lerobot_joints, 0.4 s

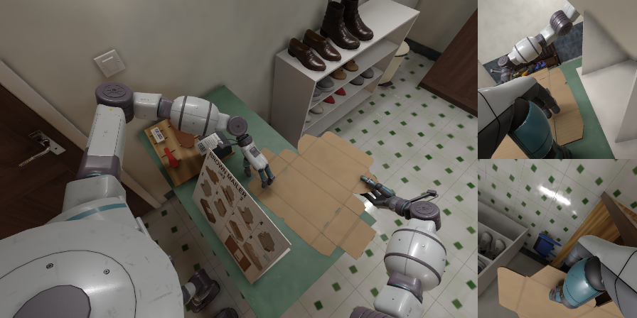R joints 87 22 -57 42 110 -71 94, 933 -60 799, 6 100 0, -2 0 -100, 0, tips 21 46 154, 30 65 156, 6 66 155. L joints 109 69 -105 108 132 -45 -65, 574 234 830, -15 -23 -96, -20 96 -20, 70, tips 21 -12 154, 30 -102 155, 6 -102 155. Torso joints 422. Base. Camera 303 -97 1735, 26 44 -86, 79 -61 -7
{"right_j1.pos": 87.2, "right_j2.pos": 21.6, "right_j3.pos": -57.1, "right_j4.pos": 42.0, "right_j5.pos": 110.0, "right_j6.pos": -71.1, "right_j7.pos": 94.4, "right_grip.pos": 0, "right_thumb_x.pos": 21.2, "right_thumb_y.pos": 45.5, "right_thumb_z.pos": 154.1, "right_index_x.pos": 29.6, "right_index_y.pos": 65.1, "right_index_z.pos": 155.6, "right_middle_x.pos": 5.5, "right_middle_y.pos": 66.0, "right_middle_z.pos": 155.1, "left_j1.pos": 109.4, "left_j2.pos": 68.8, "left_j3.pos": -105.0, "left_j4.pos": 108.1, "left_j5.pos": 132.2, "left_j6.pos": -45.2, "left_j7.pos": -64.7, "left_grip.pos": 59, "left_thumb_x.pos": 21.0, "left_thumb_y.pos": -12.1, "left_thumb_z.pos": 153.8, "left_index_x.pos": 29.5, "left_index_y.pos": -102.4, "left_index_z.pos": 154.7, "left_middle_x.pos": 6.0, "left_middle_y.pos": -102.4, "left_middle_z.pos": 154.6, "t1.pos": 422.2, "forward.pos": 0.0, "left.pos": 0.0, "turn_left.pos": 0.0}

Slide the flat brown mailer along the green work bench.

{"right_j1.pos": 87.3, "right_j2.pos": 21.6, "right_j3.pos": -57.1, "right_j4.pos": 42.0, "right_j5.pos": 110.0, "right_j6.pos": -71.1, "right_j7.pos": 94.4, "right_grip.pos": 0, "right_thumb_x.pos": 23.2, "right_thumb_y.pos": 61.6, "right_thumb_z.pos": 148.1, "right_index_x.pos": 29.5, "right_index_y.pos": 52.9, "right_index_z.pos": 150.6, "right_middle_x.pos": 6.5, "right_middle_y.pos": 59.4, "right_middle_z.pos": 152.0, "left_j1.pos": 108.7, "left_j2.pos": 68.2, "left_j3.pos": -104.5, "left_j4.pos": 108.1, "left_j5.pos": 132.7, "left_j6.pos": -44.4, "left_j7.pos": -65.0, "left_grip.pos": 56, "left_thumb_x.pos": 20.5, "left_thumb_y.pos": -15.0, "left_thumb_z.pos": 154.1, "left_index_x.pos": 29.5, "left_index_y.pos": -102.6, "left_index_z.pos": 154.7, "left_middle_x.pos": 6.0, "left_middle_y.pos": -102.7, "left_middle_z.pos": 154.7, "t1.pos": 422.0, "forward.pos": -0.2, "left.pos": -0.2, "turn_left.pos": 0.0}
